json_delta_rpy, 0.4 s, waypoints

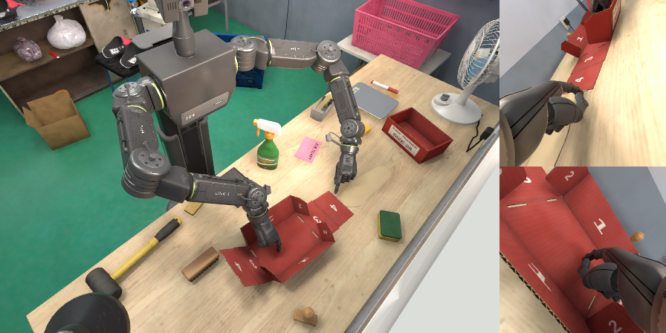R 559 -94 19, -14 -14 -98, 98 10 -15, 0, tips 28 66 79, 23 93 102, 5 34 53, -9 31 49, -19 31 46. L 554 279 3, 10 -12 -99, -64 75 -16, 0, tips 27 -65 80, 24 -93 102, 4 -34 54, -8 -32 50, -18 -32 46. Base. Camera 838 -387 919, -47 39 -79, 63 77 0

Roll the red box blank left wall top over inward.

{"right": {"position": {"x": -2.7, "y": 0.7, "z": -13.5}, "rotation": {"roll": -1.2, "pitch": 3.3, "yaw": -0.1}, "thumb": {"thumb_x": 0.0, "thumb_y": -0.3, "thumb_z": 0.9}, "index": {"index_x": -2.6, "index_y": -30.0, "index_z": 4.2}, "middle": {"middle_x": 0.0, "middle_y": 0.0, "middle_z": 0.5}, "ring": {"ring_x": -0.1, "ring_y": 0.3, "ring_z": 0.2}, "little": {"little_x": 0.4, "little_y": 0.1, "little_z": 0.1}}, "left": {"position": {"x": 0.1, "y": -11.0, "z": -8.5}, "rotation": {"roll": 0.0, "pitch": 0.1, "yaw": 0.0}, "thumb": {"thumb_x": -0.1, "thumb_y": 0.1, "thumb_z": 0.0}, "index": {"index_x": 0.1, "index_y": -0.9, "index_z": 0.0}, "middle": {"middle_x": 0.0, "middle_y": 0.4, "middle_z": 0.3}, "ring": {"ring_x": 0.0, "ring_y": -0.1, "ring_z": -0.1}, "little": {"little_x": 0.5, "little_y": -0.3, "little_z": 0.2}}, "base": {"forward": 0.0, "left": 0.1, "turn_left": 0.0}}
